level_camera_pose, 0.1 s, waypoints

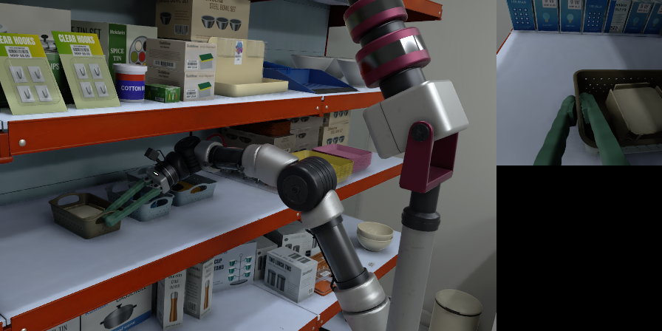R -288 426 1033, -64 49 -59, -75 -26 60, 1. Camera 1691, 2 26 97, 100 -8 0
R428607508436549441425474560001

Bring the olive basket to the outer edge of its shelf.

R428605508436548441425474561000
